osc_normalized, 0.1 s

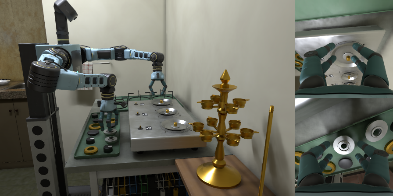R 311 -263 915, 0 0 -100, -28 -96 0, 63, tips 19 -40 131, 19 39 131, -19 39 131, -19 -39 131. L 578 63 992, -1 -19 -98, 100 -4 0, 40, tips 19 28 131, 19 -28 131, -19 -28 131, -19 28 131. Base. Camera 450 -1253 1302, 5 97 -25, 100 -5 -2

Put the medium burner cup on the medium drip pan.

[0.000, 0.006, 0.001, 0.000, 0.000, 0.000, -0.12, 0.000, 0.000, 0.000, 0.000, 0.000, 0.000, 0.000, 0.000, 0.000, 0.000, 0.000, 0.000, 0.000, 0.000, 0.000, 0.000, 0.000, 0.000, 0.27, 0.000, 0.000, 0.000, 0.000, 0.000, 0.000, 0.000, 0.000, 0.000, 0.000, 0.000, 0.000, 0.000, 0.000, 0.000]
